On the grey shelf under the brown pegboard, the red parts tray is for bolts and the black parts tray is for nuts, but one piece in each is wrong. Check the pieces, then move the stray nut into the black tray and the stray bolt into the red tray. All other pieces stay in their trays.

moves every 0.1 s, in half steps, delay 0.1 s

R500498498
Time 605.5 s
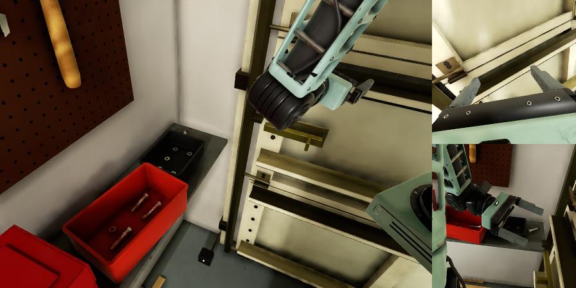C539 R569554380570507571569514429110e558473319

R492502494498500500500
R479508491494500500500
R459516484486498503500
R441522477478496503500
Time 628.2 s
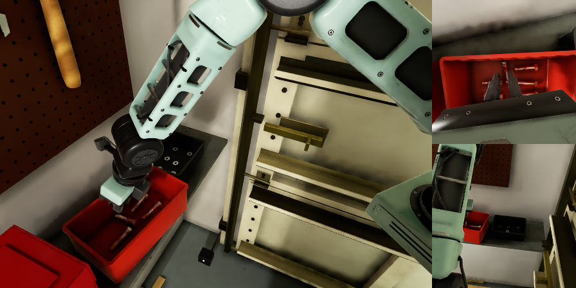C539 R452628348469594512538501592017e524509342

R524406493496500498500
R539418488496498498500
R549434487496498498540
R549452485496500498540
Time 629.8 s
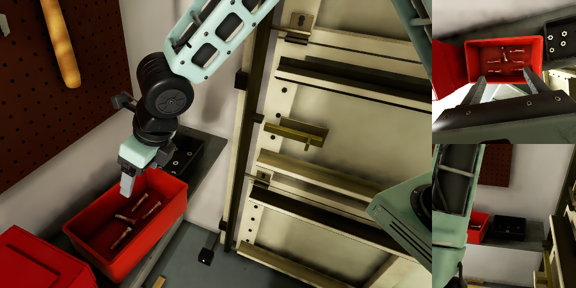C539 R467603345471595508538504593080e545487344

hold
hold
hold
hold
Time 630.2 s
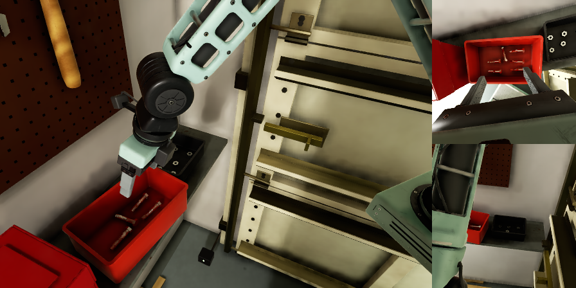C539 R467603345471595508538504593080e545487344

done
